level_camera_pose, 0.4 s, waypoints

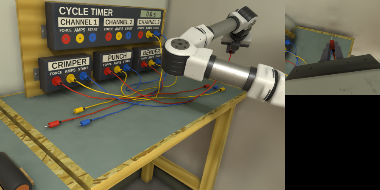R 418 173 1055, 19 65 73, 97 0 -24, 15. Base. Camera 378, 4 38 93, 100 -9 0
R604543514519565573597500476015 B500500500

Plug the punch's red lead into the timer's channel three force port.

R584533516496565576600500505000
